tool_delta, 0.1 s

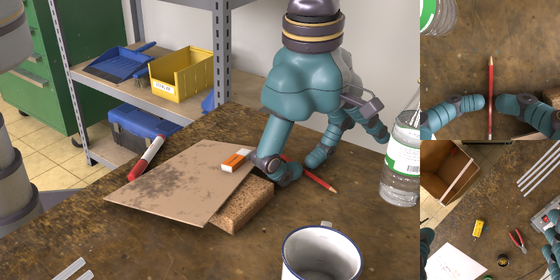R -474 64 78, 0 100 0, 100 0 9, 202, tips 0 -119 232, 37 116 235, 0 116 235, -37 116 235. L 150 433 564, 5 100 3, -82 6 -57, 16, tips 0 23 207, 37 -164 206, 0 -21 211, -37 -161 209. Camera 436, -2 54 84, 100 3 0

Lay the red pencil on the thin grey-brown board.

R500500500500500500500 L500499501500500500495t500496501i500500500m500505500r500496497
